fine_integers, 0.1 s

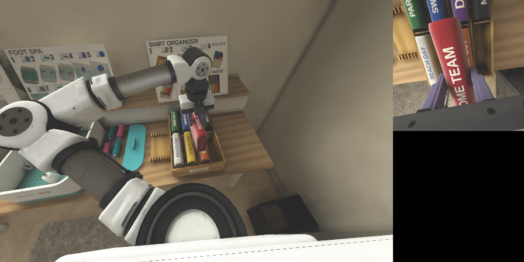R 598 -30 259, 0 -1 -100, 18 -98 1, 39. Base. Camera 245 -6 643, 62 -4 -78, -7 -100 0
59753,-3045,25949,31232,2799,61,3858,0,0,0

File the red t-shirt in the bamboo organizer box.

59762,-2942,25983,31208,2798,57,2558,-77,-2304,-303
